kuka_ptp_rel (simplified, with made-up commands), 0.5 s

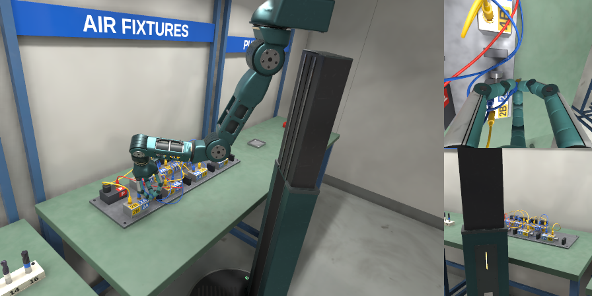R joints -6 15 82 -34 -96 -118, 427 -12 86, -28 4 -96, -41 90 15, 8, tips 0 -14 152, 7 4 149, -13 7 152. Torso joints 832. Base. Camera 278 910 730, -10 -91 -41, -99 6 12

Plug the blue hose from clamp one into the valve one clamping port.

PTP_REL {A1 -0.26, A2 0.65, A3 -3.60, A4 -0.38, A5 2.17, A6 1.78}
GRIP(0.0)
SET_thumb({thumb_x 0.0, thumb_y -0.9, thumb_z 1.0})
SET_index({index_x -0.1, index_y 0.9, index_z 1.0})
SET_middle({middle_x 0.0, middle_y 1.0, middle_z 1.0})
